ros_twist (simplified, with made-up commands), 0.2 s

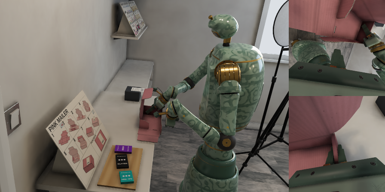R 475 -59 828, 69 4 -73, 9 -99 4, 9. L 329 156 872, 17 -62 -77, 7 -77 64, 0. Base. Camera 269 1468 1551, 14 -92 -37, -98 -18 7

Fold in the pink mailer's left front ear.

right_twist: {linear: {x: 0.000, y: 0.000, z: 0.000}, angular: {x: 0.00, y: 0.00, z: 0.00}}
right_gripper: {position: 0.005}
left_twist: {linear: {x: 0.004, y: 0.032, z: -0.130}, angular: {x: 0.00, y: 0.00, z: 0.00}}
left_gripper: {position: 0.000}
cmd_vel: {linear: {x: 0.000, y: 0.000}, angular: {z: 0.00}}
